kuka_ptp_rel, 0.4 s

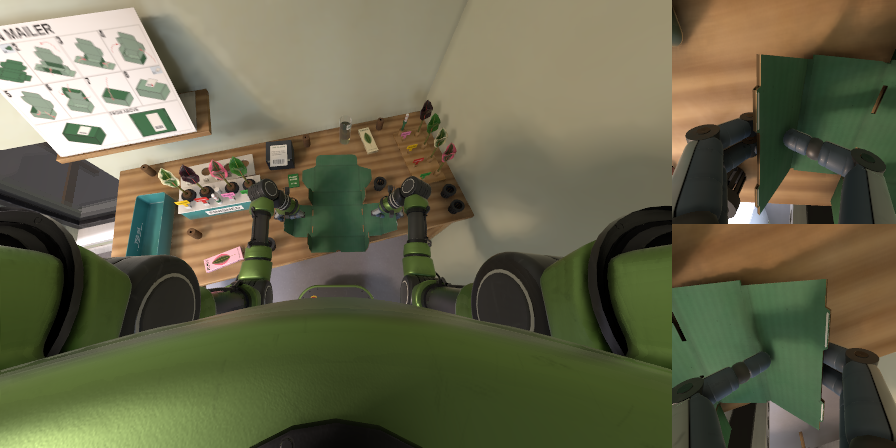R joints 7 1 89 33 -93 83, 463 -222 26, 1 -12 -99, 1 -99 12, 14, tips 0 -22 128, 12 9 130, -12 9 130. L joints 3 -1 90 33 -91 88, 456 195 26, 0 11 -99, 1 -99 -11, 0, tips 0 8 124, 12 -9 127, -12 -9 127. Torso joints 710. Base. Head 0 69. Camera 89 0 910, 36 0 -93, 0 -100 0

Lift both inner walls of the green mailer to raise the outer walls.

R: PTP_REL {A1 -3.10, A2 -0.28, A3 1.09, A4 -2.68, A5 1.00, A6 2.98}
R: GRIP(0.0)
R: SET_thumb({thumb_x 0.0, thumb_y 7.7, thumb_z -2.5})
R: SET_index({index_x 0.0, index_y -8.8, index_z -3.5})
R: SET_middle({middle_x 0.0, middle_y -8.2, middle_z -2.9})
L: PTP_REL {A1 -3.22, A2 0.13, A3 0.62, A4 -2.68, A5 0.90, A6 3.20}
L: GRIP(0.0)
L: SET_thumb({thumb_x 0.0, thumb_y -2.1, thumb_z 0.1})
L: SET_index({index_x 0.0, index_y 2.2, index_z 0.0})
L: SET_middle({middle_x 0.0, middle_y 2.1, middle_z 0.0})
